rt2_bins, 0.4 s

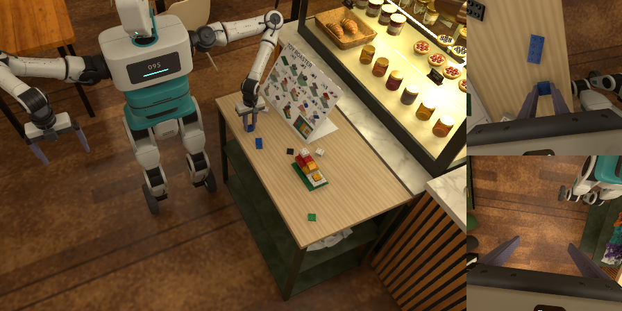R 366 -392 1150, 0 0 -100, 0 100 0, 128. L 239 368 811, 0 0 -100, -3 -100 0, 31. Base. Camera 1301 -148 2146, -56 22 -80, 39 92 -2

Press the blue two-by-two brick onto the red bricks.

0 128 128 128 128 128 128 0 149 137 159 128 128 128 213 128 128 128
